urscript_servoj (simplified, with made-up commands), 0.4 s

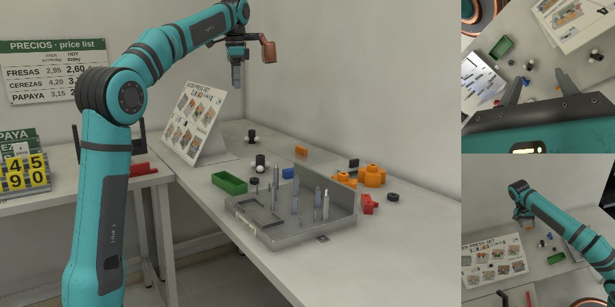R joints -54 10 65 0 105 53, 455 536 300, 1 0 -100, -1 100 0, 67. Camera 341 -631 446, 7 94 -32, 100 -9 -3
servoj([-0.9394, 0.1689, 1.1335, -0.0077, 1.8337, 0.9281])
rq_move(100)

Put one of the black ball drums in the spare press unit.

servoj([-0.9167, 0.0691, 1.4127, -0.1048, 1.5518, 0.7773])
rq_move(126)
